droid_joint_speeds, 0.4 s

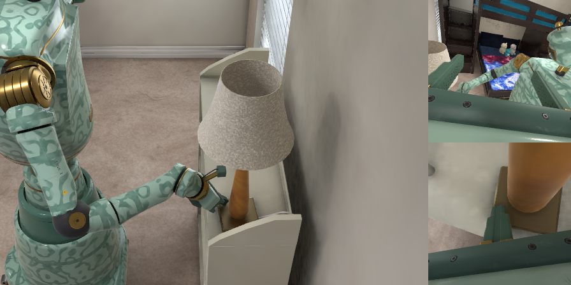R joints 23 38 -35 97 53 -58 -159, 527 -220 35, 57 30 -76, 47 -88 0, 0. L joints 79 25 -14 93 -81 105 -54, 388 115 644, -32 -94 -7, -95 32 2, 110. Torso joints 373. Camera 407 -1314 1339, 6 71 -70, 100 -5 3

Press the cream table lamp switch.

[-0.01, 0.00, 0.01, 0.01, 0.00, -0.01, 0.00, 1.00, 0.00, 0.00, 0.00, 0.00, 0.00, 0.00, 0.00, 0.00, -0.001]
